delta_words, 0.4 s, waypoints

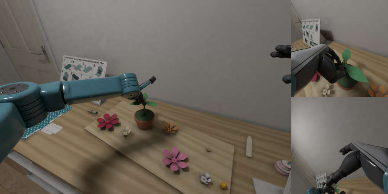R 299 92 274, -88 3 47, 45 -23 86, 96, tips 15 -12 123, 21 106 124, 4 106 125. L -17 376 529, 43 87 23, 54 -5 -84, 2, tips 18 -34 107, 19 -56 108, 6 -45 64. Base. Camera 549, 0 54 84, 100 0 0

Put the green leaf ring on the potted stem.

L down 9 close 2t500498498i500504498m500500500 B500500500
